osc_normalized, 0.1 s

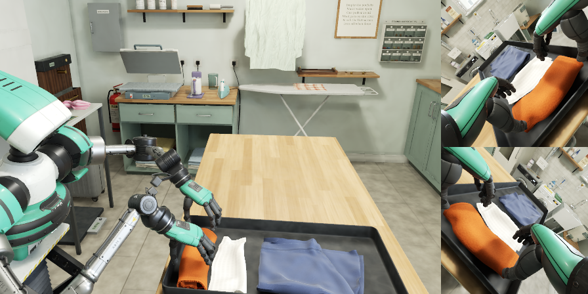R 541 -73 236, 4 4 -100, 96 28 5, 70, tips 14 4 125, 21 89 125, 4 89 126, -13 89 122, -27 90 109. L 539 89 237, 7 -5 -100, -95 30 -8, 70, tips 15 -4 125, 21 -90 125, 4 -89 125, -13 -90 121, -27 -88 109. Base. Camera 715 -876 879, -11 92 -37, 99 12 0

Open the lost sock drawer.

[-0.014, -0.011, 0.051, 0.011, -0.037, -0.019, -0.45, 0.000, 0.000, 0.000, 0.000, 0.000, 0.000, 0.000, 0.000, 0.000, 0.000, 0.000, 0.000, 0.000, 0.000, 0.000, -0.012, 0.027, 0.050, -0.008, -0.051, 0.017, -0.46, 0.000, 0.000, 0.000, 0.000, 0.000, 0.000, 0.000, 0.000, 0.000, 0.000, 0.000, 0.000, 0.000, 0.000, 0.000, 0.000, 0.000, 0.000]
